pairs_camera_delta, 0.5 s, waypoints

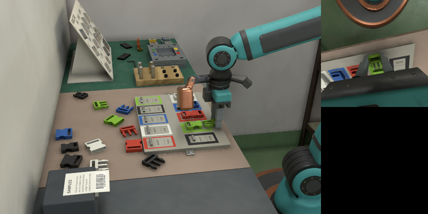R 177 43 1169, 1 88 47, 15 46 -87, 33. Camera 614, -1 -88 -47

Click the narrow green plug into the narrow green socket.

position x=-26 y=+4 z=-2 rotation rx=+0.0 ry=-0.1 rz=+0.0 grip=-15
